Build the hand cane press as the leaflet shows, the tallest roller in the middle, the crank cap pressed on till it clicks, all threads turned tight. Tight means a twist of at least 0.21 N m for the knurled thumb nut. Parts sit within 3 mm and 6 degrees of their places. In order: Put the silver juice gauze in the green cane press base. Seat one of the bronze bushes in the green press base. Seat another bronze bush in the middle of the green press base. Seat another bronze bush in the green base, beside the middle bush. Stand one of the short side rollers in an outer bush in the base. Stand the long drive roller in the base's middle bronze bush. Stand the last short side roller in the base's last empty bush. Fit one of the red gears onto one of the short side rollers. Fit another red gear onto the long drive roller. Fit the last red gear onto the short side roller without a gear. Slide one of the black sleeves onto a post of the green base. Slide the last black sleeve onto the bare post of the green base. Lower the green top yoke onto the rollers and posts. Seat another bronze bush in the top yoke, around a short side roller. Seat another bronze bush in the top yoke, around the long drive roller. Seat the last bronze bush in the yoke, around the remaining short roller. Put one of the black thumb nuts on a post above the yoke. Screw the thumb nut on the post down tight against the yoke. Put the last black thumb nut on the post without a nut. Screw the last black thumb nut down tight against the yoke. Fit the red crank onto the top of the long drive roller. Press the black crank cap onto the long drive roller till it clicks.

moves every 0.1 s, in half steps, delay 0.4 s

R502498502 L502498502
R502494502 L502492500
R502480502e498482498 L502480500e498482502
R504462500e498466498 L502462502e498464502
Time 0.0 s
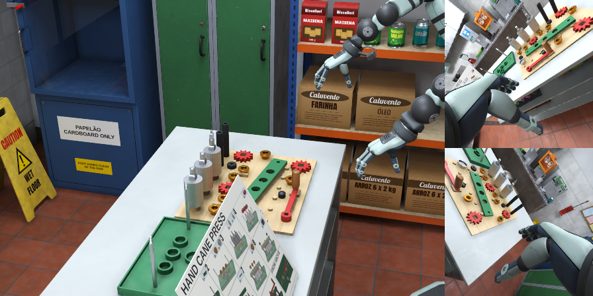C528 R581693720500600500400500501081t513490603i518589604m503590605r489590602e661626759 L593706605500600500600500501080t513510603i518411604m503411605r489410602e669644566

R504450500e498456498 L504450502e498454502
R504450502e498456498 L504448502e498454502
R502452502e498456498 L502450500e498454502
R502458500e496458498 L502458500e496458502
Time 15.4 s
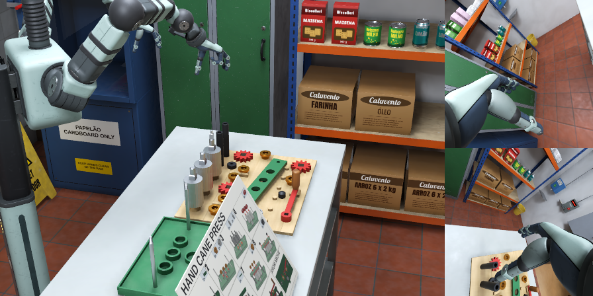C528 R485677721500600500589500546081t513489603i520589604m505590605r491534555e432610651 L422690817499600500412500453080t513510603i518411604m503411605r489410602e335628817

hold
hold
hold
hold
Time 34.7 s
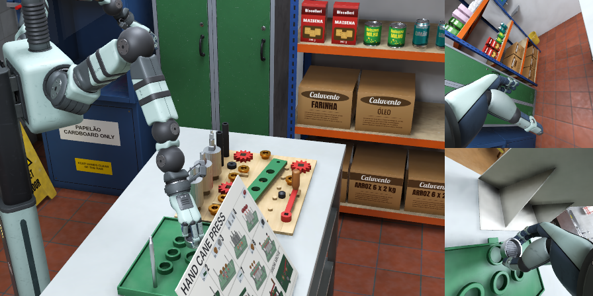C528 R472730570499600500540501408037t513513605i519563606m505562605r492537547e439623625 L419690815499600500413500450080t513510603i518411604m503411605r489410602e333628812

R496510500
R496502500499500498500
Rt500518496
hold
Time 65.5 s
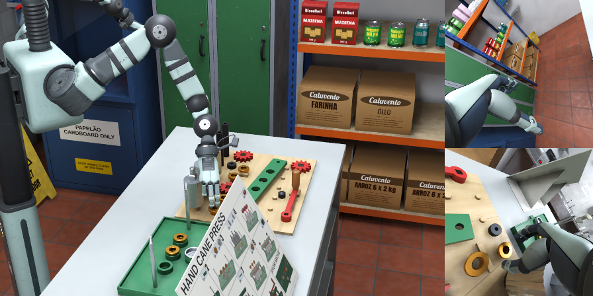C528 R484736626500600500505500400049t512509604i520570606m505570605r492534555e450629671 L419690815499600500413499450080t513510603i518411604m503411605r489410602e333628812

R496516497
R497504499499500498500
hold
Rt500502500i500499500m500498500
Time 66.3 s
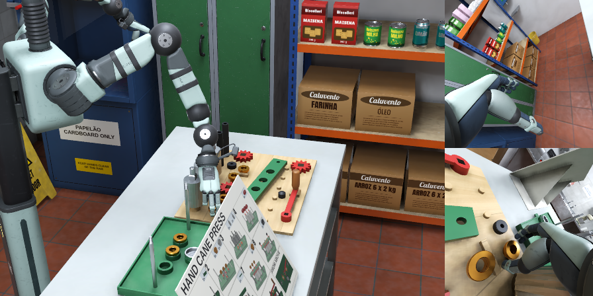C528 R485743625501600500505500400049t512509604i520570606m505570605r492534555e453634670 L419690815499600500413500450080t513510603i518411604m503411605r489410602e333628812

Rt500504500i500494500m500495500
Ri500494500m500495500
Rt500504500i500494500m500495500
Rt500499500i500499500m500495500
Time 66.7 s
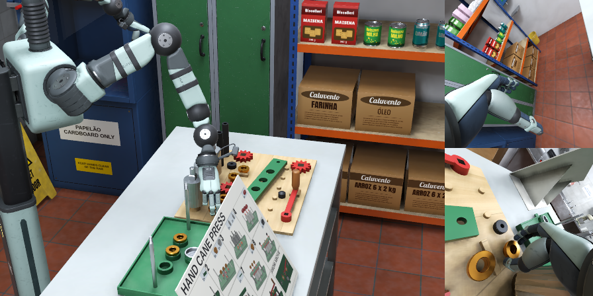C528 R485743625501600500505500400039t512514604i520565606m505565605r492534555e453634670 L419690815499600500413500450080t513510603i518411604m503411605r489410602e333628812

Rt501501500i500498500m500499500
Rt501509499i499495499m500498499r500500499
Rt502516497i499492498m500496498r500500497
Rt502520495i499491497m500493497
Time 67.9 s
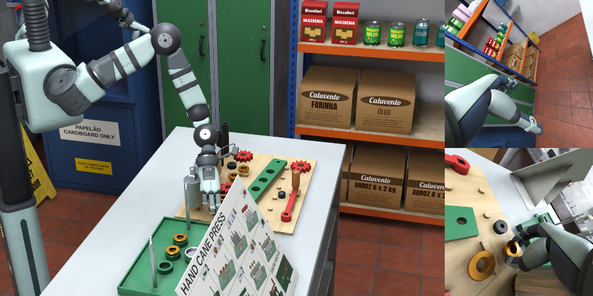C528 R485743625501600500505500400028t512518604i521559605m506558605r492534551e453634670 L419690815499600500413499450080t513510603i518411604m503411605r489410602e333628812

R535464431500478500500m499492498r500501498
R540484407500474500500
R537494397500470500500
R518498392500468500500e511514437
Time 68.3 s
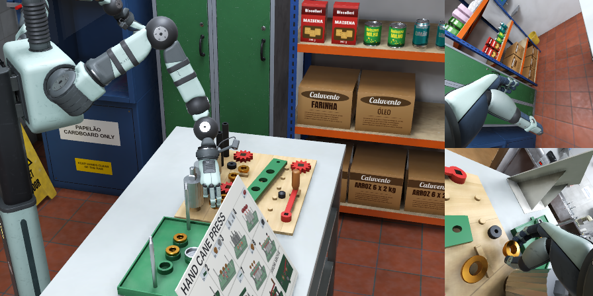C528 R486736624501600500507500400028t512517604i521559605m506558605r492534549e451630670 L419690815499600500413499450080t513510603i518411604m503411605r489410602e333628812

R496498390500468500500r500501499
R475496393499468498500
R459496397499468498500
R446496402499468498500
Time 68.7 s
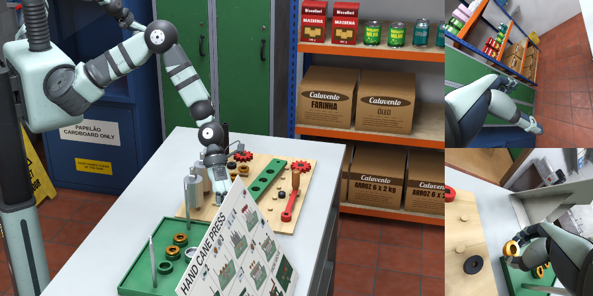C528 R494733604500600500527500404028t512517604i521559605m505558605r492535548e452629659 L419690815499600500413499450080t513510603i518411604m503411605r489410602e333628812

R438496409500470500500
R426498420500468500500
R415498433499468498500
R400496452499468498500
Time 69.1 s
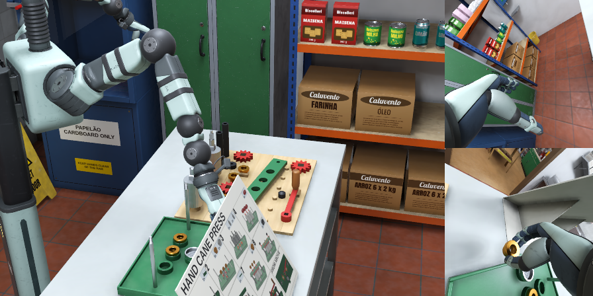C528 R488732581500600499549500413028t512517604i521559605m505558605r492536547e451630643 L419690815499600500413500450080t513510603i518411604m503411605r489410602e333628812

R396498468498470501500
R406508483498474501500
R426518490500480500500
R458514494502488499500
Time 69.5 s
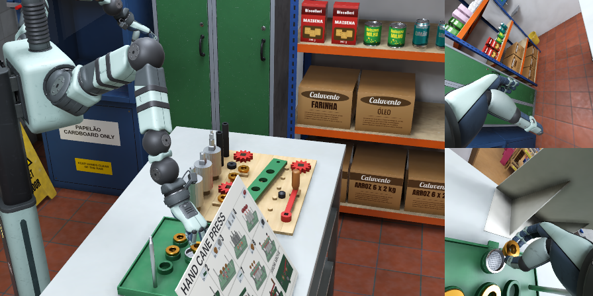C528 R472732565500600499568499426028t512517604i521559605m505558605r492536547e445630626 L419690815499600500413499450080t513510603i518411604m503411605r489410602e333628812

R483504498
hold
hold
R500502504496500502500
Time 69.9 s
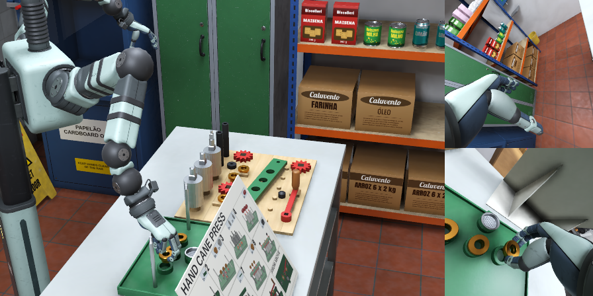C528 R454735561500600499579499439028t512517604i521559605m505558605r492536547e439633615 L419690815499600500413500450080t513510603i518411604m503411605r489410602e333628812

R502508504495500503500
R502510504
R499510503
R498512501
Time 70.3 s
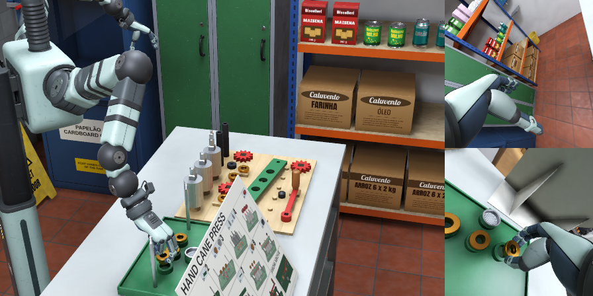C528 R453735561500600499580500440028t512517604i521559605m505558605r492536547e439634613 L419690815499600500413499450080t513510603i518411604m503411605r489410602e333628812

R497514499
R496516500
R498516501
hold
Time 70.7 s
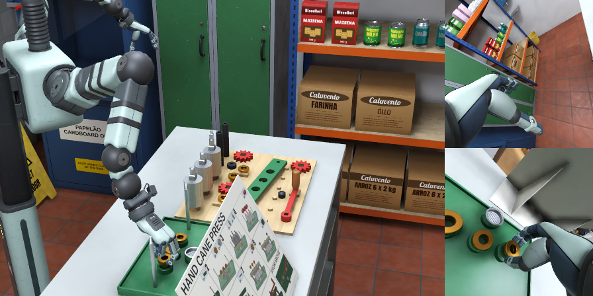C528 R454738562498600497580499440028t512517604i521559605m505558605r492536547e439635614 L419690815499600500413499450080t513510603i518411604m503411605r489410602e333628812

R498500501
hold
hold
hold
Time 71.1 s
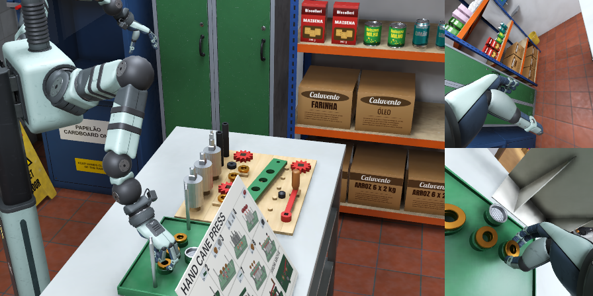C528 R454741561498600497580499440028t512517604i521559605m505558605r492536547e439637612 L419690815499600500413500450080t513510603i518411604m503411605r489410602e333628812

Rt502514497i498492498m500494498
Rt501505499i499497499m500498499
Rt500499500i500501500m500501500
hold
Rt500499500i501501500m500501500
Ri500501500m500501500
Rt500497500i500503500m500503500
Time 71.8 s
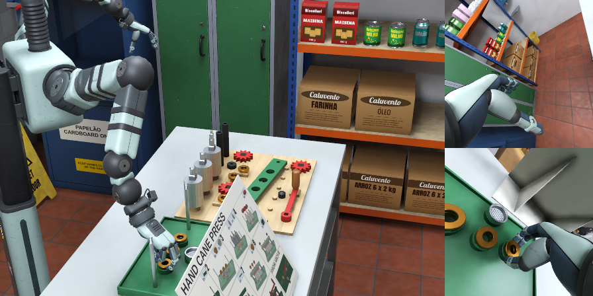C528 R454741562498600497580499440029t512517604i520559605m505558605r492536547e439637612 L419690815499600500413499450080t513510603i518411604m503411605r489410602e333628812

Rt500494500i500507500m500508500r500499502
Rt500494500i500507500r500499504
Rt501497500r500500505
Ri499502500r500499505
Rr500499504
R497492499m501501500r500499504
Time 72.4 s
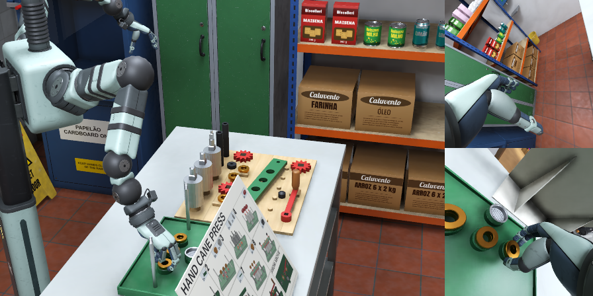C528 R454741562498600497580499440037t512513604i521563605m505562605r492536547e439637612 L419690815499600500413500450080t513510603i518411604m503411605r489410602e333628812

R497456499
R498418505500498500500t500499500i500502500m500502500
R503404526500488500500t500496500i500505500m500505500
R508412548500478500500t500492500i500508500m500508500
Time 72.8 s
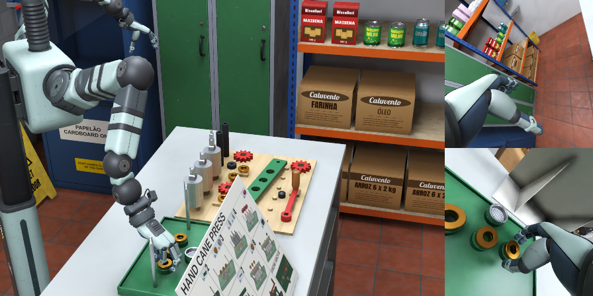C528 R454741562498600497580499440045t513510604i520568605m505568605r492534553e439637612 L419690815499600500413500450080t513510603i518411604m503411605r489410602e333628812

R515434572502464499500t500490500i500509500m500509500
R521458591502454499500t500493500m500507500
R524474601502450499500
R526482605502448499500
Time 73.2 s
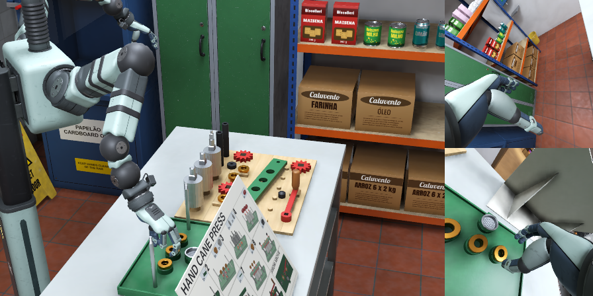C528 R455728563498600497582499443048t513509604i520570605m505570605r492534555e440629619 L419690815499600500413500450080t513510603i518411604m503411605r489410602e333628812

R524484606503448501500
R524484606503448501500
R524484606502446499500
R524484606502446499500
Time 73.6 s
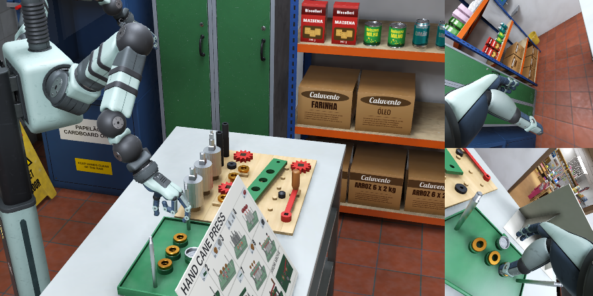C528 R459717582500600497595499470066t513500605i520578605m505579605r492534555e439620628 L419690815499600500413499450080t513510603i518411604m503411605r489410602e333628812

R524484606503448501500
R524484606501448502500
R524484606503448501500
R524484606503448501500
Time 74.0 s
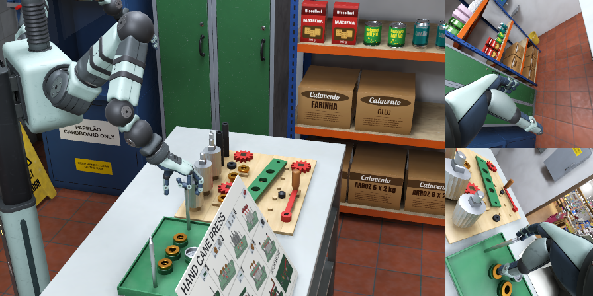C528 R465714604501600498600500509067t513500604i520579605m505579605r492534555e438616637 L419690815499600500413499450080t513510603i518411604m503411605r489410602e333628812

R525484603502448499500
R524486601502448499500e497494545
R520498590502456499500e496496525
R515508569502466499500
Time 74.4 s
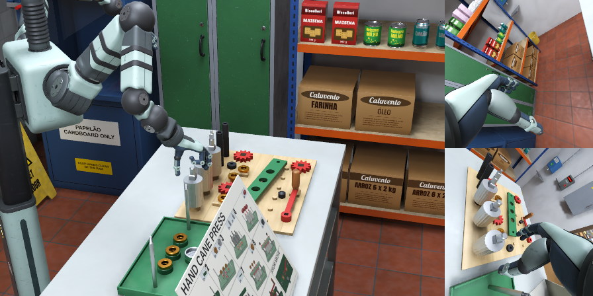C528 R471711627500600499589500546067t513500604i520579605m505579605r492534555e439613649 L419690815499600500413500450080t513510603i518411604m503411605r489410602e333628812

R510508538502480499500
hold
R497500499
hold
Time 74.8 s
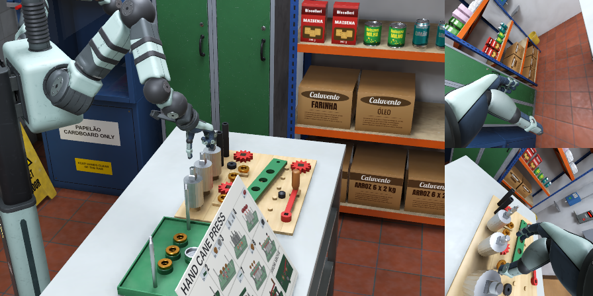C528 R476709649500600500566500575067t513500604i520579605m505579605r492534555e438612657 L419690815499600500413500450080t513510603i518411604m503411605r489410602e333628812

R496502497
R496522497498502501500
R495546498
R496562500500502500500
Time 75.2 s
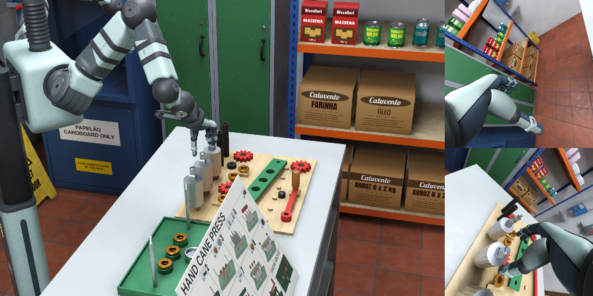C528 R478710654501600500559499580067t513500604i520579605m505579605r492534555e439613659 L419690815499600500413499450080t513510603i518411604m503411605r489410602e333628812

R497566499
R499556498
R497542499
R496522500
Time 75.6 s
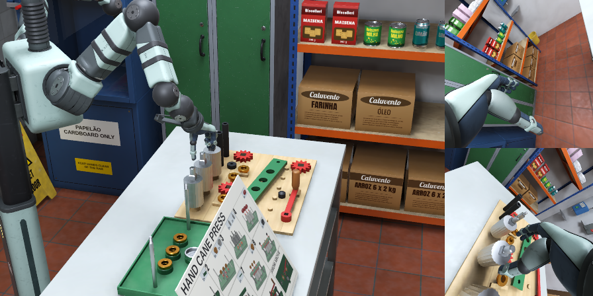C528 R477715654500600500560500580067t513500604i520579605m505579605r492534555e441615658 L419690815500600500413500450080t513510603i518411604m503411605r489410602e333628812

hold
R497498499
Rt500502500i500499500m500498500
Rt500505500i500495500m500495500
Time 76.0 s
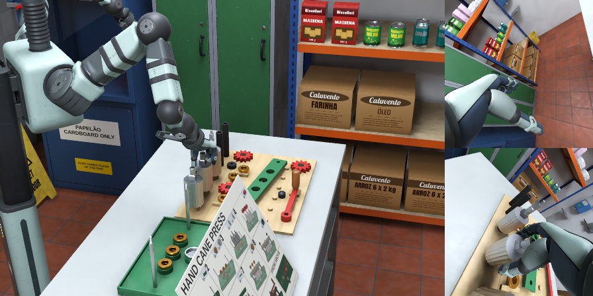C528 R477728654500600500561500580067t513500604i520579605m505579605r492534555e448623655 L419690815499600500413499450080t513510603i518411604m503411605r489410602e333628812

hold
Rt500505500i500495500m500495500
Rt500505500i500495500m500495500
Rt500505500i500495500m500495500
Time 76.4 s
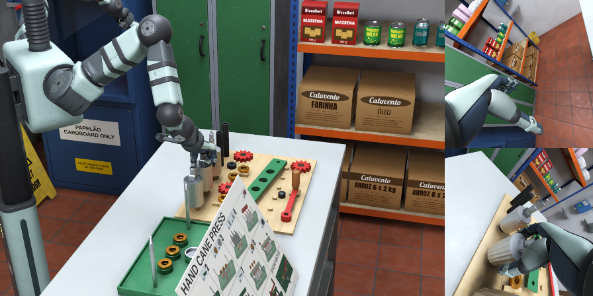C528 R477728654500600500561500580065t513500604i520578605m505578605r492534555e449624654 L419690815499600500413500450080t513510603i518411604m503411605r489410602e333628812

Rt500505500i500495500m500495500
Rt500504500i500501500m500498500
Rt500508500i500496500m500496499
Rt502526495i499487498m500488497r500500498
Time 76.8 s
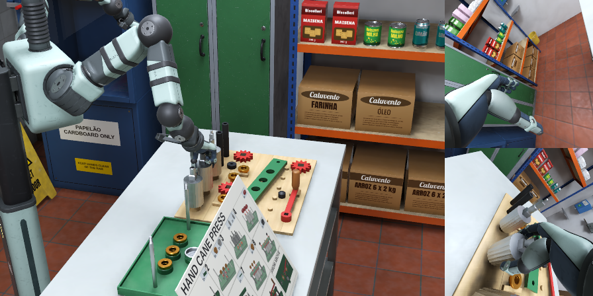C528 R477728654500600500561500580053t513506604i520572605m505572605r492534555e449624654 L419690815499600500413500450080t513510603i518411604m503411605r489410602e333628812

Rt504541487i498478496m500480494
Rt504544484i498476495m499477493r500500497
Rt505545482i498474494m499475492
Rr500500498
R500496500r500500498
R498494501r500500498
R497492499
R497488499r500500498
R497484499
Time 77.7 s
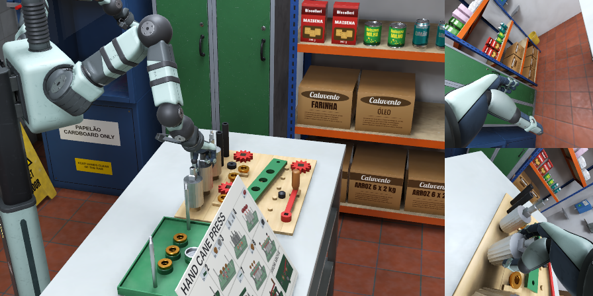C528 R477728654500600500560500580046t512511605i520569605m505569605r492534552e449624654 L419690815499600500413500450080t513510603i518411604m503411605r489410602e333628812

R498478501
R496474502r500501498
hold
R496476502
R496480502
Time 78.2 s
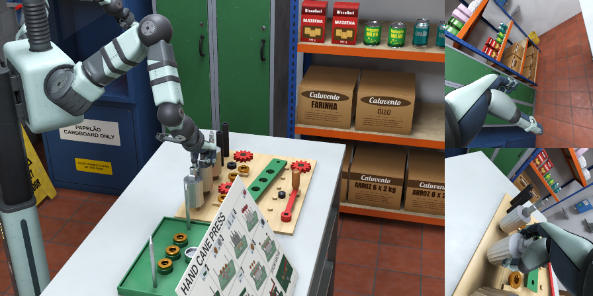C528 R477728653500600500561500580046t513511605i520569605m504569605r492534549e448623655 L420690815499600500413499450080t513510603i518411604m503411605r489410602e333628812

Rm500476492r500501499
hold
hold
R496480500
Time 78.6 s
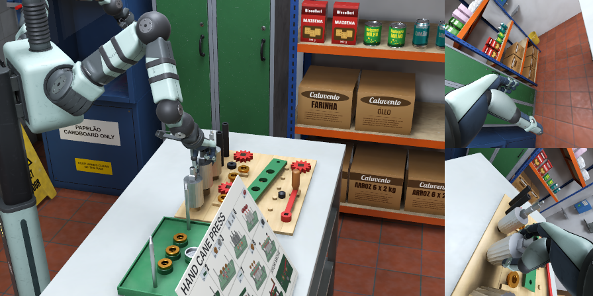C528 R477725653500600500561500580046t513511605i520569605m504569605r492535548e447622655 L420690815499600500413499450080t513510603i518411604m503411605r489410602e333628812

R496468500
R497456499
R501450497500504500500
R517452481500514500500
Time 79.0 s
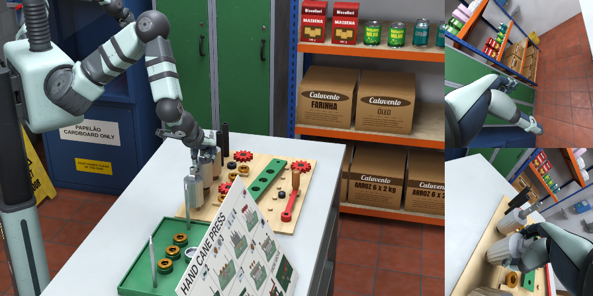C528 R477725653500600500561500580046t513511605i520569605m505569605r492536547e447621655 L420690815499600500413499450080t513510603i518411604m503411605r489410602e333628812

R533460464500526500500
R544472451500534500500
R547482444500536500500
R542486440500536500500
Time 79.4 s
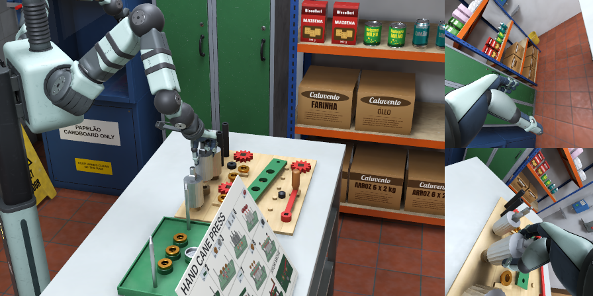C528 R478718653500600500563500578046t513511605i520569605m505569605r492536547e443617656 L420690815499600500413499450080t513510603i518411604m503411605r489410602e333628812

R532486439499538498500e509510491
R521484438499538498500e507508492
R512484439499538498500e502504487
R501484436499538498500e498500483
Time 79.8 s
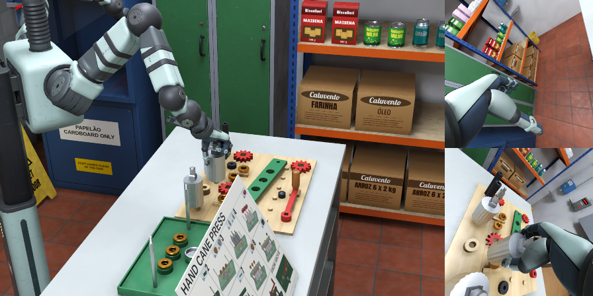C528 R488714642499600500579500561046t513511605i520569605m505569605r492536547e442616654 L420690815499600500413499450080t513510603i518411604m503411605r489410602e333628812

R495484432498538501500e496498484
R488484429498538501500e495498482
R484482429499538498500e493498483
R476482431499538498500e494498485
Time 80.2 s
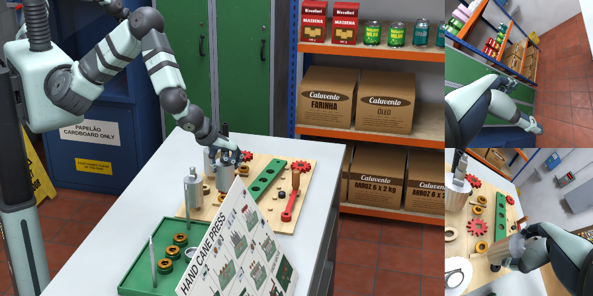C528 R493714628500600500593500536046t513511605i520569605m505569605r492536547e443617651 L420690815499600500413499450080t513510603i518411604m503411605r489410602e333628812

R470482434498538501500e493496488
R464482440498536501500e492496490
R460484444499536498500t503545481e492496493
R454484450499538498500e492494498
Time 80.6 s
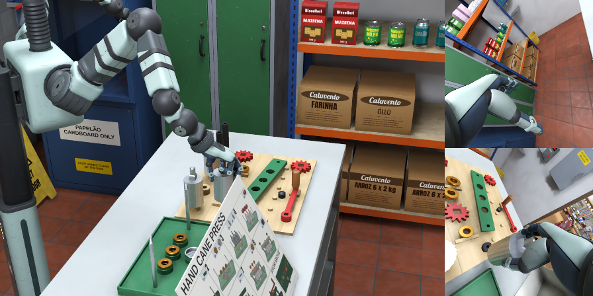C528 R491713613500600500600500509046t513511605i520569605m505569605r492536547e442617647 L420690815499600500413499450080t513510603i518411604m503411605r489410602e333628812

R448484456498538501500e492492502
R439484463498538501500e490490508
R431486470500538500500e489490509
R426488474500538500500e490492508
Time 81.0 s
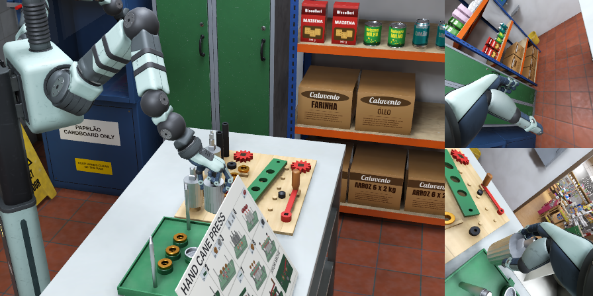C528 R484712600500600500598500481046t513511605i520569605m505569605r492536547e441616644 L420690815499600500413499450080t513510603i518411604m503411605r489410602e333628812

R427494476498536501500e493498504
R447508483498524501500e502508495
R470522491500514500500e510518485
R487524498e514518483
